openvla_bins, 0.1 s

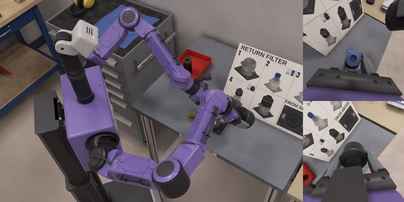R 351 60 1292, 65 30 69, 19 82 -54, 76. L 281 13 1453, 78 52 36, -23 76 -61, 45. Base. Camera 1269, -11 -65 -75

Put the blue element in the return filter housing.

128 128 128 128 128 128 181 129 131 131 128 128 128 95 128 128 128
